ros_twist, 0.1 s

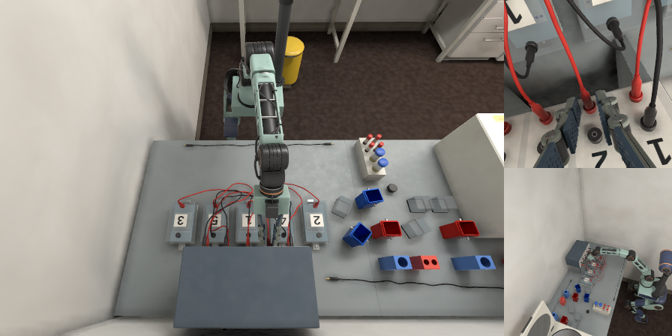R 781 54 170, 58 0 -82, 0 100 0, 24. Base. Camera 887 5 889, -44 0 -90, 0 100 0

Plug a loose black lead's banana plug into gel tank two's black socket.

twist: {linear: {x: -0.036, y: -0.004, z: 0.065}, angular: {x: 0.00, y: 0.00, z: 0.00}}
gripper: {position: 0.024}
cmd_vel: {linear: {x: 0.000, y: 0.000}, angular: {z: 0.00}}
